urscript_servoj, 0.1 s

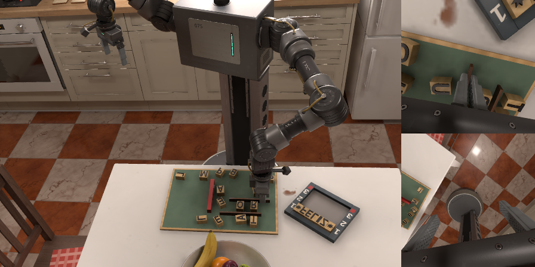R joints 156 42 -125 129 -72 45 -171, 371 -301 1192, 0 0 -100, -34 -94 0, 110. L joints 83 45 -112 100 -65 -10 76, 475 340 781, -1 0 -100, 93 37 0, 5. Torso joints 732. Camera 1389 721 1999, -62 -42 -66, -48 87 -10
servoj([2.7312, 0.7317, -2.1806, 2.2548, -1.2584, 0.7791, -2.9783]) # right
rq_move(0) # right
servoj([1.4455, 0.7886, -1.9519, 1.7535, -1.1261, -0.1659, 1.3255]) # left
rq_move(243) # left
set_torso([0.732])

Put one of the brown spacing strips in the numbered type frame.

rq_move(255) # left
